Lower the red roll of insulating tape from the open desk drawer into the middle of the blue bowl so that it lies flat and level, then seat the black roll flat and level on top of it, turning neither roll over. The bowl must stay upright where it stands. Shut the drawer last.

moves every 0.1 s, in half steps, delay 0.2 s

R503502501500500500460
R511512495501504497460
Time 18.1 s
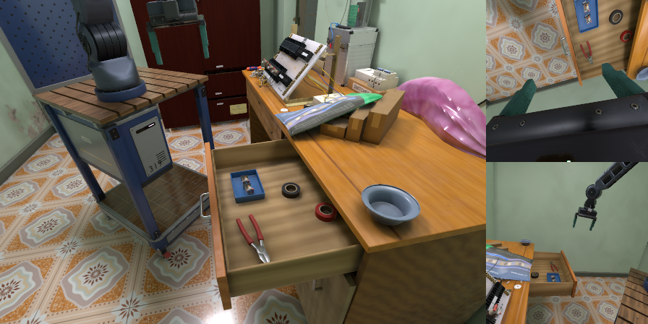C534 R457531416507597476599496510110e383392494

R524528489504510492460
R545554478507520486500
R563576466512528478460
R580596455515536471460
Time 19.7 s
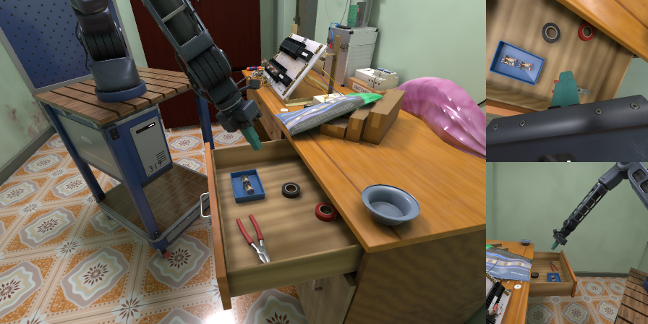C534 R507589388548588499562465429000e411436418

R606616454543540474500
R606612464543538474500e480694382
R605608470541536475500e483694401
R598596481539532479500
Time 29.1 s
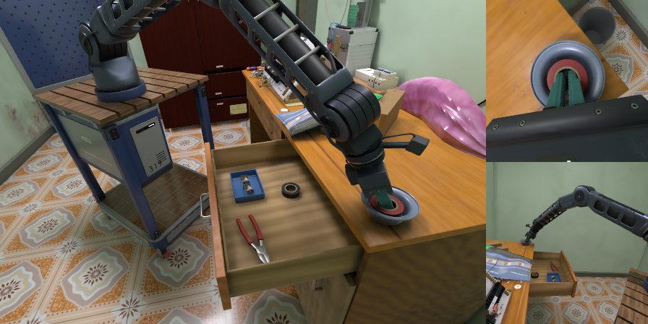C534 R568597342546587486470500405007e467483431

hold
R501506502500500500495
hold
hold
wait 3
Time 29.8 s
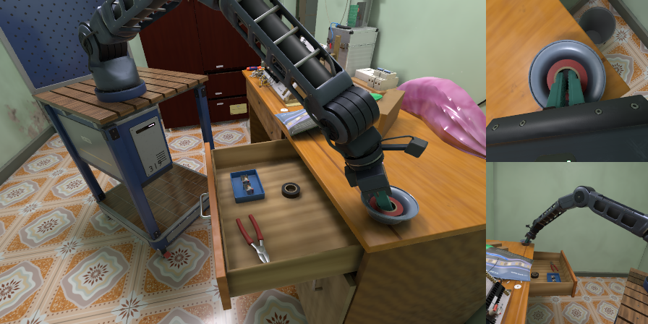C534 R568597342546587485470500405000e467483431

hold
R503502501
R500492500
R497476502
R491456504e487462506
R486436507
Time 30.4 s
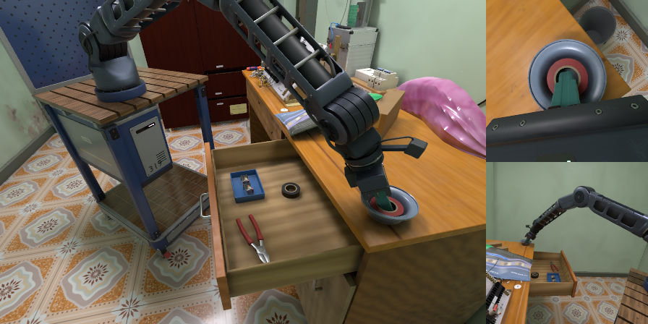C534 R568597342547587486470500405000e467482431

R475426514
R464424521
R445440536
R428470554499502503500
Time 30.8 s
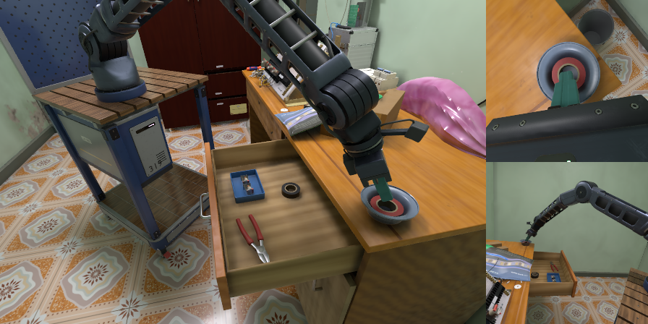C534 R565586344547587486470500405000e464471434

R413500571
R406522586
R404534591501502502500
R410542600502502503500e440436496
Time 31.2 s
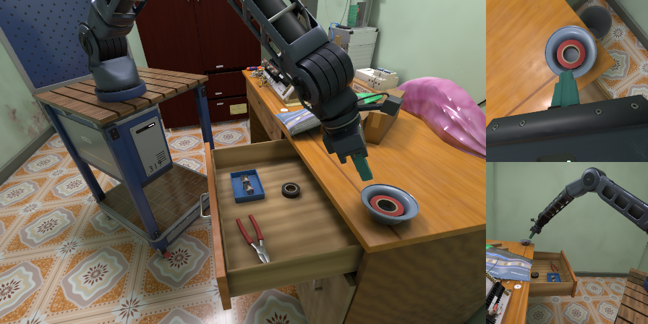C534 R553581352546587485469499405000e456455437

R417550603e447448492
R424556607502502503500
R434562610
R445570613501502502500
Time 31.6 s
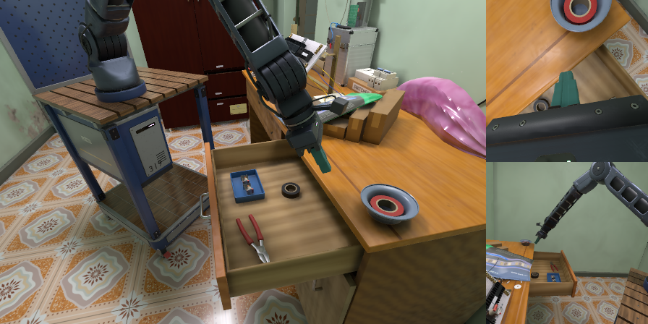C534 R538588368545588485468500405000e448445438

R456574615501502502500
R466580613
R478582612501502502500
R488586609501502502500
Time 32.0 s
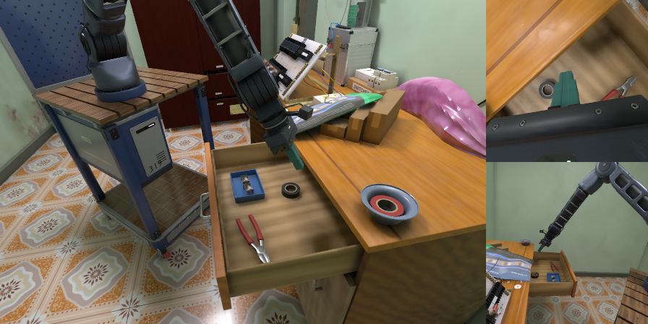C534 R528599386544588484467500406000e441444431

R498588595
R504590569
R511584543501500502500
R513572520e505564456
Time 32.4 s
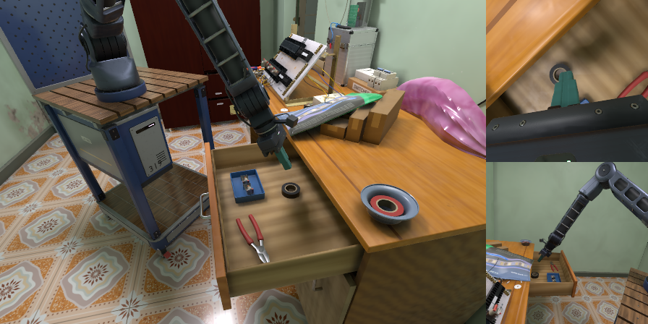C534 R525612403543589484466500406000e441453423

R512550507
R506530501
hold
hold
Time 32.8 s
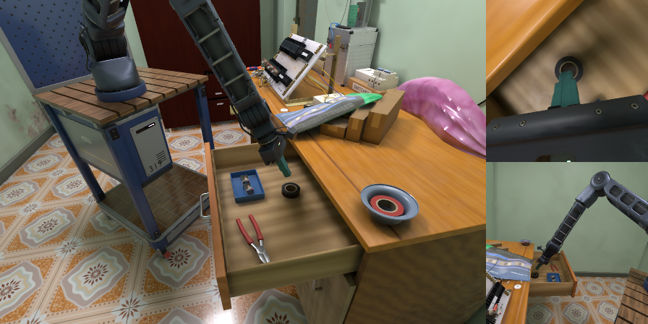C534 R527623407543589485466500406000e443462419

hold
R506520498
R509536496
R514552496
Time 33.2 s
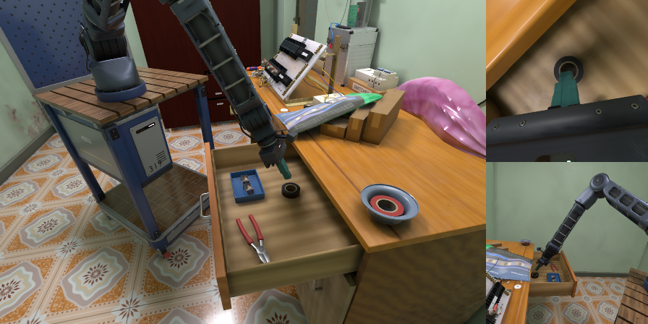C534 R527624407543589485466500406000e443462418

R514552496
R512546497
R511540498
R509534499
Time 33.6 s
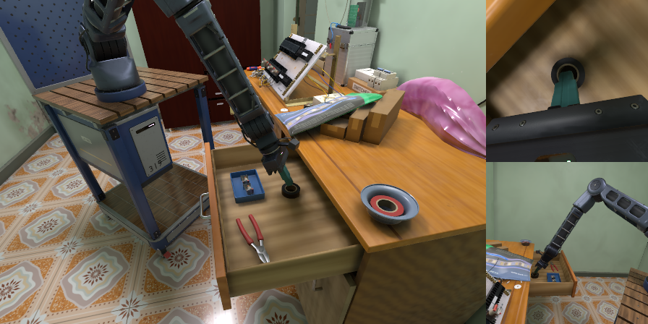C534 R529632406543589485466500406000e446470416

R509532499
R506522498
hold
hold
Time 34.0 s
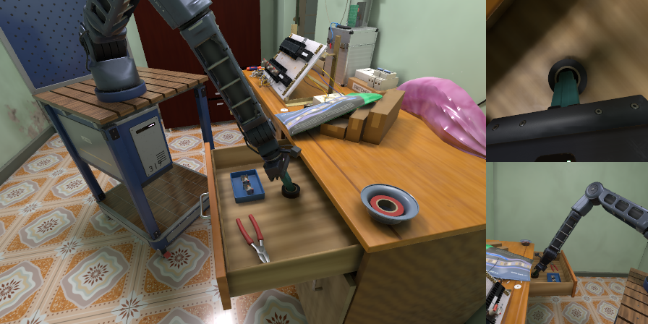C534 R530637406543589485466500406000e447475414

hold
R500502500500500500510
hold
hold
hold
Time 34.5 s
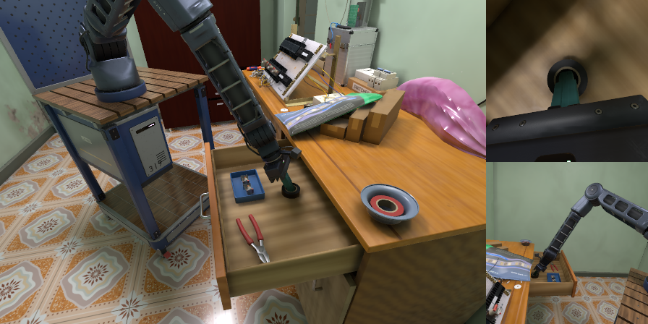C534 R530637406543589485466500406000e447475414

R501500502
R495486503e479486490
R487466506e470466494
R476440504e460440500
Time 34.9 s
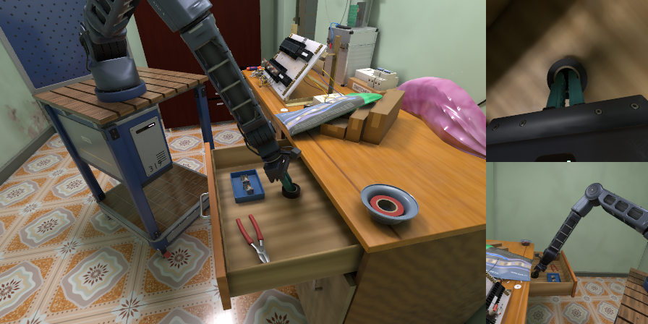C534 R530637406543589485466500406008e447474414

R470416498e454416514
R471398481e454400528
R478390459e461394542
R488390438e474400555
